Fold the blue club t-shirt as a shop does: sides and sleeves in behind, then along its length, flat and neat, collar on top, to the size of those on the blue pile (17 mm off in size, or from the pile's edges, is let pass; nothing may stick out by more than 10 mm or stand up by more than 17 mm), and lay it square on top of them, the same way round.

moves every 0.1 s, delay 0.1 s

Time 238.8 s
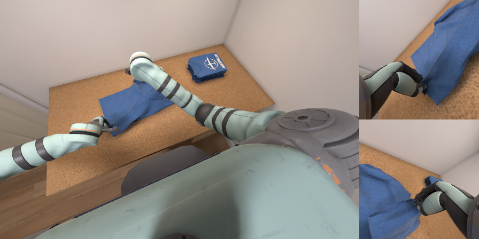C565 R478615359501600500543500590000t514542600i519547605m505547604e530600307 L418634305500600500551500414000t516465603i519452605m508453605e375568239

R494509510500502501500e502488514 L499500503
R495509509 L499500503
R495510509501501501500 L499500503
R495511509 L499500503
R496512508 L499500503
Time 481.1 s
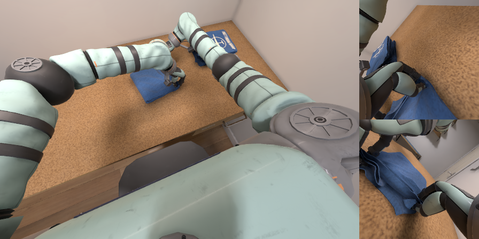C570 R483619372476596486418472450001t514534603i518548605m505548604e543574328 L502619343486599491415483450000t514462602i518450605m504451604e435552291

R499496497501500497500 L497496498501500499500
R498493496502500497500 L497494498501500498500
R498491496503500496500 L498492497
R499490497503500496500 L499491497501500499500
R499490497502500496500 L499490498501500498500
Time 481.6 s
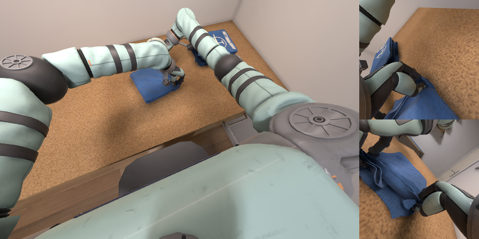C570 R483616371482598490416479449001t514534603i518548605m506548604e546575328 L502616342487599493415485449000t514463602i518450605m504451604e432550290

R499490497502500496500 L499490498501501498500
R499490498502500496500i498477487 L498491498501500498500
R498490498502500496500 L498491498501500498500
R498491497502500497500 L498491498
R499492497502500497500 L498492498501500499500
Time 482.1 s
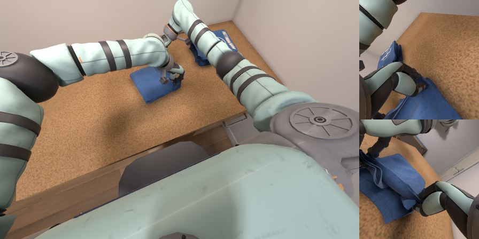C570 R482612371489599494415487449001t514534603i518547605m506548604e547573329 L501612342491599495414489449000t514463602i518450605m504451604e429548290

R499493498502501497500 L499494498501500499500
R499495498 L500495498
R500496498 L500496498
L499498498500500499500
hold
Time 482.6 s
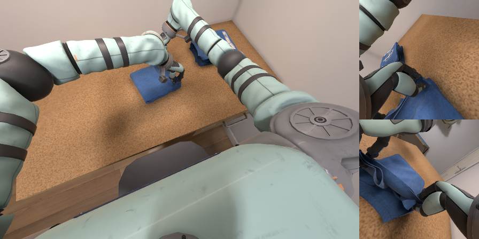C570 R482610371492600496414491449001t514534603i518547605m506548604e548572329 L501610342492600495414491449000t514463602i518450605m504451604e428547290

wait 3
L500498499
L500499499
L500499499
hold
hold
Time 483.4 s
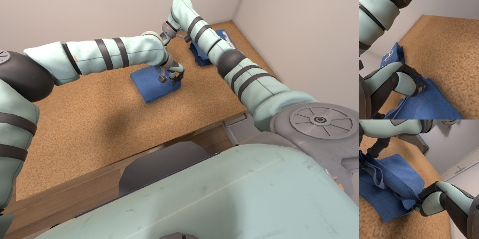C570 R482610371492600496414491449001t514534603i518547605m506548604e548572329 L501610342493600495414491449000t514463602i518450605m504451604e428548290

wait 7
R499497498 L499498498
L498497498
R498495498 L497495498500500501500
R497493497 L497493497
R496492496500500501500 L496492496500500501500
R495490496499500502500 L495491496499500501500
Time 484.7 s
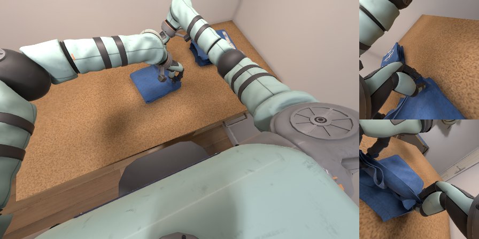C570 R481608371492600496414491449001t514534603i518547605m506548604e548572329 L500609341492600495414491449000t514463602i518450605m504451604e427546290

R494489495 L494490495499500502500
R494489495499500501500 L493490494499500502500
R493490495499500501500 L492490495
R492490494499500502500 L492490495499500501500
R492490494 L492491494
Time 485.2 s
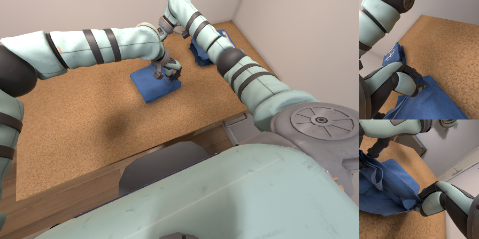C570 R478604369490599494415488449001t514534603i518547605m506548604e547571330 L497604340489599494415488449000t514463602i518450605m504451604e424542289

R492491494 L492492493
R492494493 L491493493
R493496494 L491495494
R497502497 L496501497
R502507500 L501506500
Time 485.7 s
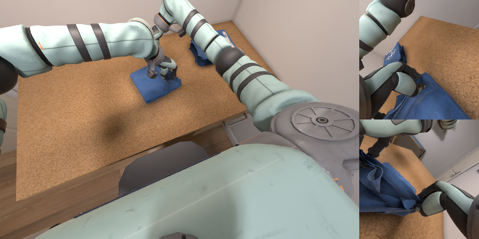C570 R474601366488599493415486450001t514534603i518547605m506548604e545570330 L492601337488599493415487450000t514463602i518450605m504451604e419539288

R505509501 L504509501
R506509501 L505510501
R505508501 L505509502
R505508502 L505508502
R505508501 L505509501
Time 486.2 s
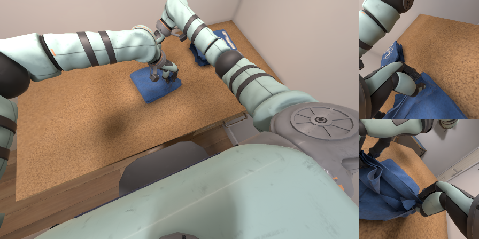C570 R476606367488599493415486450001t514534603i518547605m506548604e546572329 L494606338488599493415486450000t514463602i518450605m504451604e421543289

R504508501 L505509501
R504509501 L504509501e508505502
R504509501 L504509501e508505501
R503508500 L502509501e507508501
R503508500 L502508499e505509500
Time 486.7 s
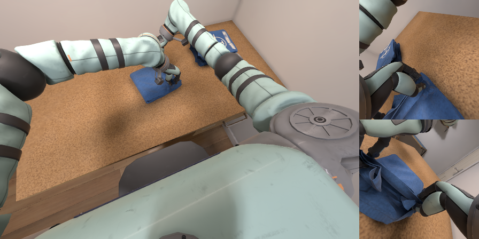C570 R478612369488599493415486450001t514534603i518547605m506548604e546574328 L497612340488599493415486450000t514463602i518450605m504451604e426546290

R502507499 L502506499
R501504499 L501504500
R501502499 L500503499
R500500499 L500501499t504471482i498524488
R501499499501500499500t503527486i499482492m499492496 L501499499501500499500t502478488i498519492m500508497
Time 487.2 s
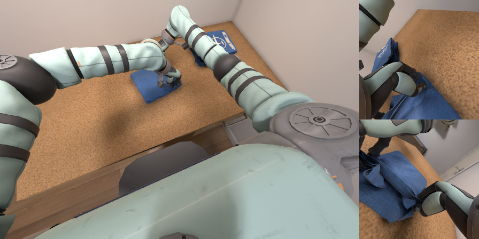C570 R479616370488599493415486450001t514534603i518547605m506548604e545575328 L498616340488599493415486450000t514463602i518450605m504451604e427550290

R502498499502500497500t500509497i500494498m498498499 L502498500502500498500t500496498i499507498m499501500
R502498500502500496500t499493501i500504501m498505501 L502498500502500497500t498510502i498498500m499496501
R502498500502500497500t499494501i501503501m499503501 L502498500502500497500t497510502i496497500m499497501
R503498500502500497500t499488500i500509500m499508500 L502498500502500497500t498516502i497491500m500492501
R503498500502500497500t500495500i500504500m500502500 L502499500502500496500t499508501i499496500m500498500
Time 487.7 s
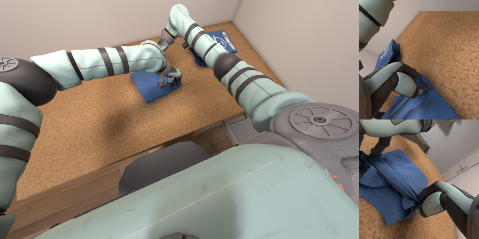C570 R481616371493600496414491449008t513530604i518550605m504551605e545574328 L499616341492600496414491449008t513469604i518450605m503449605e427551289

R502498500502500497500t500493500i500509500m500506500 L502499500502500496500t500508500i500493500m500494500
R502498500502500497500t500498500i500503500m500502500 L502498500502500497500t500503500i501498500m500498500
R503498499502500497500t500493500i500507500m500507500 L502498500502500497500t500509500i500493500m500493500
R503497499502500497500t500498500i500501500m500502500 L502497500502500497500t500505500i500498500m500497500
R502494498t500493500i500506500m500507500 L501494500501500499500t501510500i500493500m500493500
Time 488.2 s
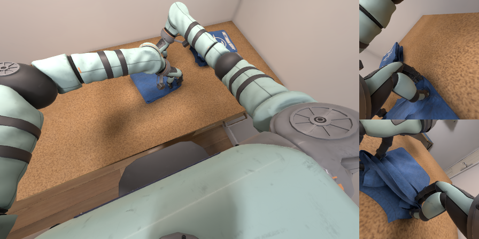C570 R482616371498600499414498449024t513521604i518558605m503558605e546573329 L501616342498600499414498449027t512481604i518441605m503442605e425553289

R501491497500500500500t500498500i500502500m500502500 L500491499t501506500i500498500m500497500
R501489497499500501500t500493500i500507500m500507500 L500490499499500501500t500505500i500495500m500495500
R502488497499500502500t500498500i500502500m500502500 L500489500499500502500t499500500
R502489497499500502500t500494500i500505500m500505500 L501489500499500502500t500501500i500496500m500496500
R502489497t500498500i500501500m500501500 L501489500t500501500
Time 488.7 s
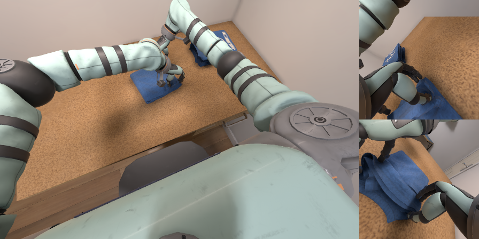C570 R483612371498600499414498449038t512514604i518565605m503565605e548573329 L501613343498600499414498449042t513489604i518435605m503434605e426551289

R502489497499500501500t500495500i500504500m500504500 L501489500499500501500t500502500i500497500m500497500
R501490497499500502500 L500490500t500502500
R501493497 L500493499500500501500
hold
hold
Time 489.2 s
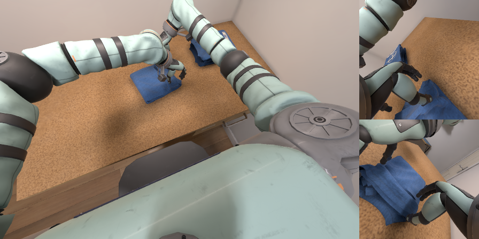C570 R484608370495600498414495449047t512509604i518569605m503569605e550572330 L502608343496600498414495449047t513491604i518431605m503431605e427548290

hold
R498498498 L498499498
R497499498 L497499497
R496500497 L496499496
R494500496t501500500 L494500496
R492501496 L492502495
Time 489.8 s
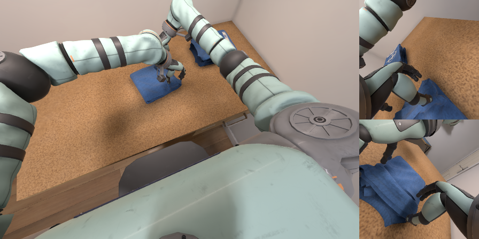C570 R483608370495600498414495449048t512509604i518569605m503569605e550572330 L501608343495600498414495449048t513491604i518431605m503431605e426547290

R491502496t500501500i500499500m500499500 L491503494t500499500i500501500m500501500
R491503495t500501500 L491503494
R492504495t500501500 L492504494t500498500
R493505496 L493505494500500499500t500499500
R494505496500500501500t500501500 L493506495t500499500
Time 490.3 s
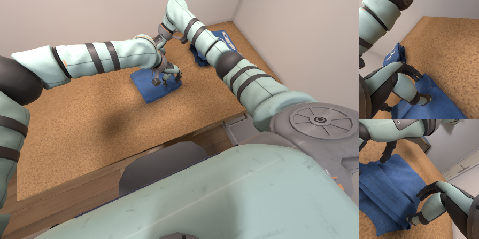C570 R479611368496600498414495449046t513510604i518569605m503569605e547573329 L496611340495600498414495449046t513490604i518432605m503431605e421549288

R495506496i500499500m500499500 L495507496i500501500m500501500
R496507497m500499500 L496507496t500499500
R497508498t500505500i500497500m500498500 L496508497m500501500
R498508498t500501500i500499500m500499500 L497508498
R499507498500500500500t500506500i500496500m500498500 L498507498i500501500m500501500
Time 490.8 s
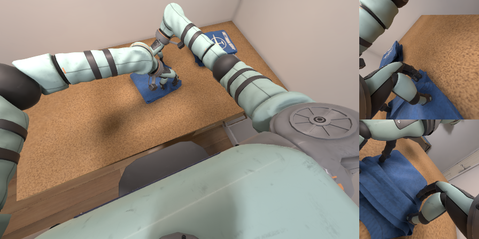C570 R476615367495600497414494449043t513511604i518567605m503567605e544575328 L494616339496600498414496449044t513489604i518432605m503432605e419552287

R499504498t500510499i500493499m500496499 L499505498
R499503498t500508499i500495499 L500504498
L499504498i500500501
Rt500499500i500501500m500500501 L499503498500500500500
R499500499t500497501i500503501m500502501 L498503498t500503500i500497500m501497500
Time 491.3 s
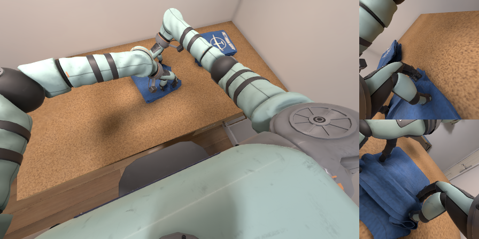C570 R475618368495600497414494449032t513518604i518561605m503564604e543576328 L493618339497600498414496449043t513489604i518433605m503433605e418554287

R498500498t500491501i500508501m500506501 Li500496500m501497501
R497500498t500495500i500504500m500502500 L497503497t500504500m501497501
R498500498t500489500i500509500m500506500 L497503497t500506500i500494500m500495501
R498500498500500499500t500494500i500504500m500501500 L497503497
R498500498t499489500i500509500m500506500 L497503496500500500500t500509500i500493499m500493501
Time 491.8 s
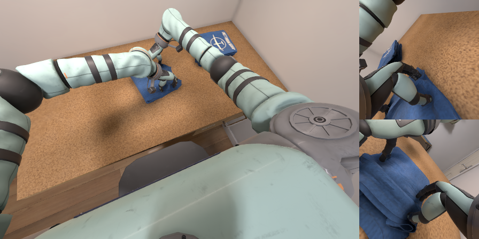C570 R475618367495600497414494449043t513513604i518568605m503568605e542576328 L493618339497600499414497449050t512491604i518429606m503429605e417554286

R498500498t499492500i500504500m500501500 L497503496m501495501
R498500497t499487499i500510499m500507500 L498502497t501509500i500492500m501493501
R498500498t499491499i500506499m500503500 L498502497m501494501
R499500498t500486499i500511499m500507500 L498502497t501508499i501493500m501492501
R499500498501500499500t500490499i500506500m500504500 L498502497t500508499i501493499m501491501
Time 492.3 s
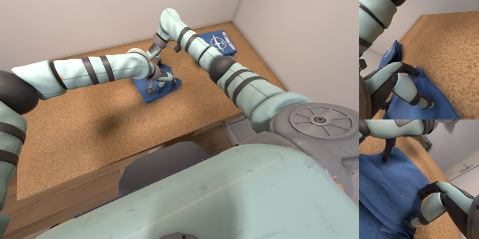C570 R473618366496600497414495449062t513502604i518578605m503574605e541575327 L491618338498600500414498449068t513501605i518420605m503422605e416554286

R499500498t500488498i500509499m500507500 L498503496t500507499m501491500
R499500498 L499503496t500507499i500494499m501490500
R499500498t500492498i500506499m500506500 L499502497m501490499
R499500498 L499502497t500504498i500496499m501490499e500499501
R498499498t500496498i500503499m500504500 L499502497t500501500i500502501m500497500e500499501
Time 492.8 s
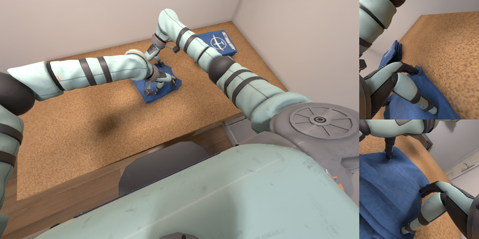C570 R472619366497600498414496449081t513489603i518589604m503582606e541576327 L490618337498600500414498449081t513511603i518410604m504413605e414554285

R498499498m500503500 L499501497t500496501i500506502m500503501
Rt500499499i500501499m500503499 L499501497
Rt500501500i500499500m500502500 Lt500497501i500502501m500503501
R500498498t501503501 L499502498499500500500t500499501
Rt501504501i500498500 Li499500500
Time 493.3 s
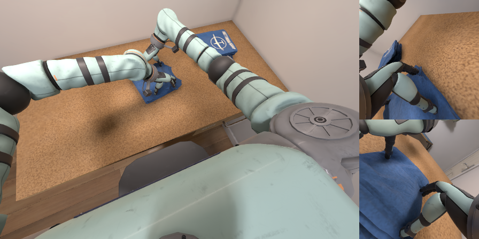C570 R471618365497600498414496449081t513486601i518591603m503587605e540576327 L489618336498600500414498449081t513509604i518413605m503410605e413553284

Rt501506502i500497501
Rt500507502 Lm500504501
Rt500508503i500498502 Lm500505501
Rt500508502 Li500501500
Rt501508502 Lm500506501
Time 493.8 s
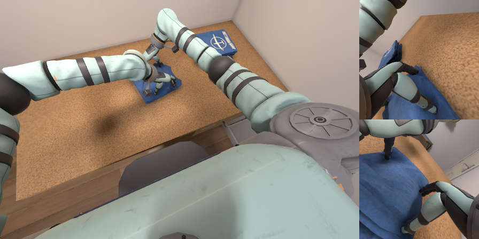C570 R471618365497600498414496449081t513491603i518588604m503588606e541576327 L489618336499600499414499449081t512509604i517412605m503410605e413553284

Rt501508502
Rt500506501 Lt501500500m501506501
Rt500504500 Lm501507502
Rt500502500
R499500499500500500500t500502500i500497501m500498500 Lt501498501i500502501m500508502
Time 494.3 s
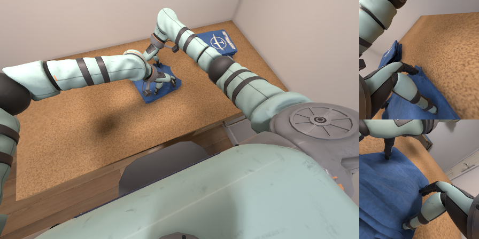C570 R471618365497600498414496449079t513496604i518588605m503588606e540576327 L489618336499600499414499449081t513509604i518412604m503410605e413553284

R499499498t500501500i500498501m500499500 L499500497
R499497498t500503501i500496501m500497500 L499499497t500496501i500504501m500505501
R500494499 L498496498t500491503i500506502m500503501
R499490498t499504502i500499500m500499500 L498492498t500476503i500515503m500507501
R498487497t499502501i500500499m500496500 L498489497500500501500t501461500i499525502m500513501
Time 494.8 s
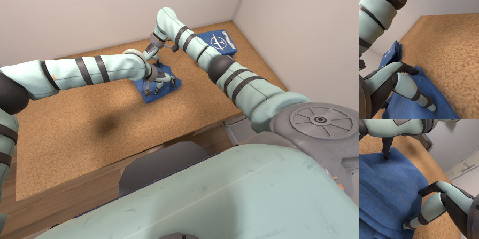C570 R471617365497600498414497449075t513496605i518582606m503585606e541575327 L489617335499600499414498449079t513506605i518416606m503412606e413552284

R498486496t499502500i500501499m500496500 L497487496t502461496i499525500m500513500
R496487495500500501500t500501499i500497499m500496500 L496487496t502472492i500518497m500510499
R494489495t500502499i500497498m500496500 L495489496t504470482i500528488m501528494
R493492495i500497498m500495500 L494493495t502485490i500517493m501522496
R493495494t500504500i500501499m500495500 L494495495499500501500t500502499i500506497m500512498
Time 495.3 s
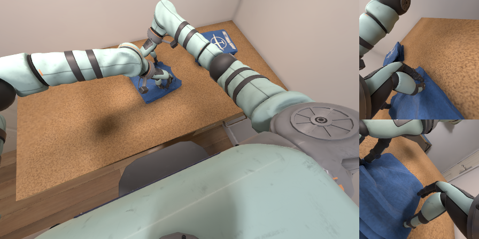C570 R469611363496600498414496449066t513500605i517576607m503580605e541574328 L487611334498600499414498449005t515458600i517448605m503434605e410548283

R494498494499500501500t500504500i500496500m500495500 L494497495t498521505i501491501m499494502
R494500494t500505500m500495500 L494500495t498523506i501489502m499492503
R494502494t500504500m500495500 L494503495t499522504i501489502m500494502
R494505494t500504500i500496500m500495500 L494505495t500516501i500490500m500492500
R495508495t500504500i500496500m500495500 L495508496t500509500
